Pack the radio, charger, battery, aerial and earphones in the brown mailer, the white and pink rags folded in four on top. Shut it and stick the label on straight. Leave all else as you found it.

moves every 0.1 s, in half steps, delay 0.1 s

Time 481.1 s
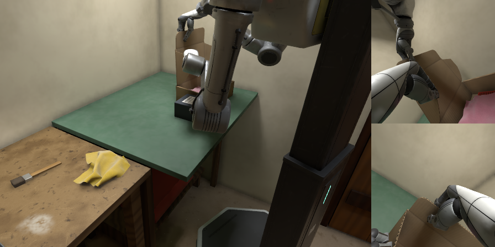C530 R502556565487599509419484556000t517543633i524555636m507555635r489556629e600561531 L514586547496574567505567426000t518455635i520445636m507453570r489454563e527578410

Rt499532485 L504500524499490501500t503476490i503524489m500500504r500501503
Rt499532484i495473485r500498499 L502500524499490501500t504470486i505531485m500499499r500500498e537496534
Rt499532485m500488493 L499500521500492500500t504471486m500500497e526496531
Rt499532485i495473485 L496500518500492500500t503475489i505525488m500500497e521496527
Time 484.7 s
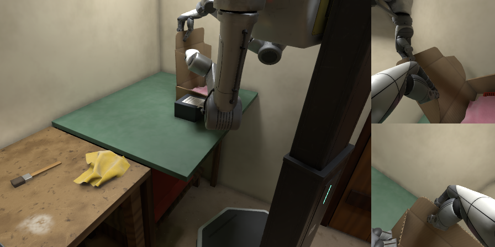C530 R502556566487599508415484550000t517542634i525555636m506554634r489554629e600560533 L513587547490574566511567427000t517456635i518445635m507453574r489455565e531578410

R500502497500490500500t501532485m500493497 L503498472t501491497i501507497m500500501r500501501
R499502499500492500500t501532485m499494497 L503496472497500500500t502481492i502518492r500501501
R499502499500492500500t501532485m499495498 L503500472497498500500t502477490i504522490m500501500
R500502497500490500500t501532485m499495497 L503500472t504470486i506529485m500500497r500499498
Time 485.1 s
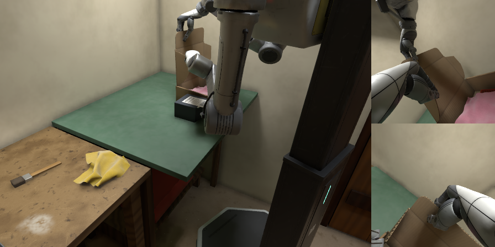C530 R502556566486599507412484545000t517542634i525556636m506554635r489553629e602559535 L514586540490575565512566426000t518455635i518445636m507453573r489455565e531578403

R500500497500490500500t502532485m500494497 L503498472500498500500t504471487i506529486r500499497
R499500499500490500500t502532485 L503498472t503471487m500500497
R499500499500490500500t502532485 L503500472497498500500t503472487m500499498r500499498
R500500497500490500500t502532485i494471484m499496498 L503500472t502480492i504520491
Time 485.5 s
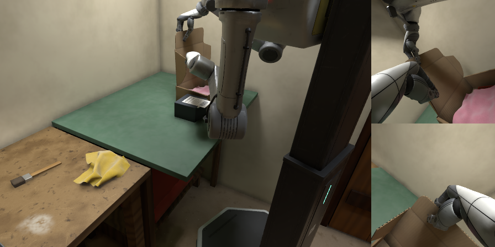C530 R501556566486599506409484539000t517542634i524556636m507554634r489553629e602558536 L514586535489575565513566426000t518455635i518445636m507453570r489454562e533578398

R501500499500492500500t502532485 L503500475t502485494i503515494m500499501r500500501
R500500500500492500500t502532485 L503498477t502482493i503517493m500500502
R499500499500492500500t502532485m500495497 L504498482499498499500t502477490i504523489
Rt502532485 L503498486t503475489i503525488m500501500
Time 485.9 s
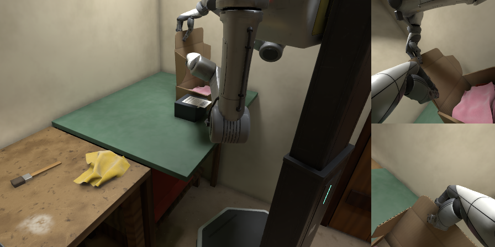C530 R501556566486599506408485536000t517542634i524557636m506554635r489553629e603558537 L515587530488576564513565425000t518455634i520445636m507452570r489454562e534578394

R501500499t502532485 Lt503475489i502525488m500500499r500500499
Rt503532485m500496498 Lt503474488i504526487
Rt503532485 L500500497t503474489i505525488m500499499
Rt503532485 Lt503475489m500500499
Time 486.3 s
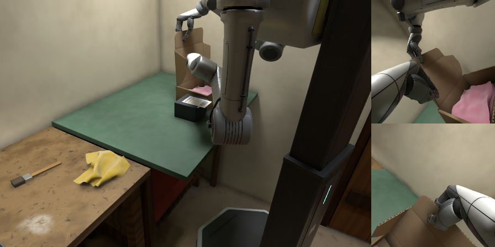C530 R501556566486599505407485534000t517543634i524557636m507554635r489553629e603558537 L515587528488577563514564425000t518455634i518445636m507452570r489454562e534578392

Rt503532485m499497498 Lt503475489
Rt503532485 Lt503476490i505524489
Rt503532485 Lt503475489i505525488
Rt503531485m500495498 Lt503476490i505524489
Rt503531485 Lt503476490
Rt503531485 Lt503476490
Rt504531485m500496498 Lt502477491i504523490
Rt504531485 Lt502478491i504522490m500500501
Rt504531485 Lt502481492i503519492
Rt504531485m499497498 Lt501489496i501511496m500500502r500500501
